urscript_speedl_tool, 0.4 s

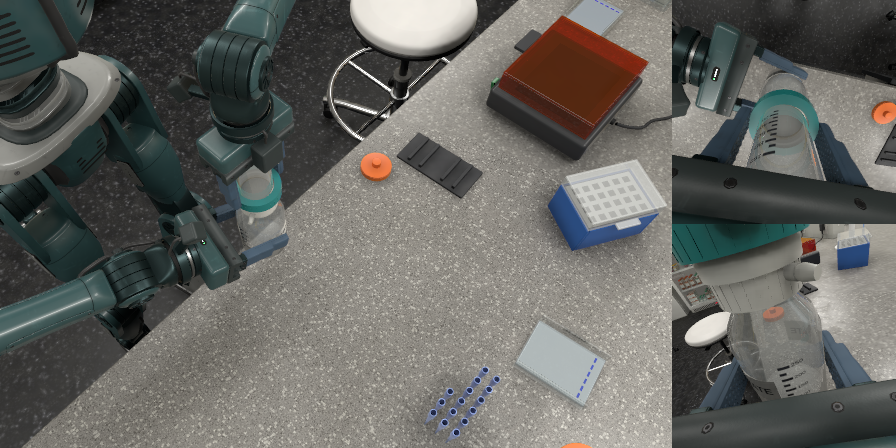R -91 749 434, 80 24 56, 57 2 -82, 68. L -95 635 430, -1 100 1, 68 0 74, 66. Base. Camera 1743, 2 87 50, 100 -2 0

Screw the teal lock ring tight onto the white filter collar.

speedl(in_tool([0.000, 0.000, 0.000, 0.00, 0.00, 0.00]), a=5) # right
rq_move(119) # right
speedl(in_tool([0.001, 0.000, 0.002, 0.00, 0.01, -0.88]), a=5) # left
rq_move(123) # left
set_base([0.000, 0.000, 0.000])
